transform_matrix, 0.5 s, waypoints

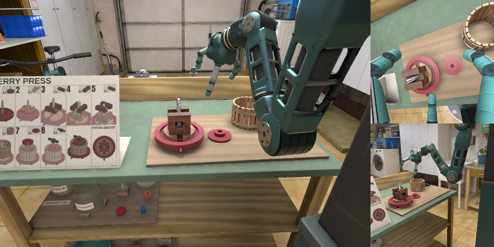R 494 35 248, 51 4 -86, -70 -55 -45, 124, tips 0 -70 153, 61 35 153, -61 35 153. Base. Camera -198 272 458, 86 -17 -47, -20 -98 0
matrix: 0.495 -0.702 0.512 0.494 -0.831 -0.554 0.045 0.035 0.252 -0.448 -0.858 0.248; gripper: 0.124; thumb: 0.000 -0.070 0.153; index: 0.061 0.035 0.153; middle: -0.061 0.035 0.153
base: 0.000 0.000 0.000

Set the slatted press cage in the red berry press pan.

matrix: 0.288 -0.849 0.444 0.536 -0.933 -0.352 -0.068 -0.071 0.214 -0.395 -0.893 0.233; thumb: 0.000 -0.071 0.152; middle: -0.061 0.035 0.152
base: 0.000 0.000 -0.001
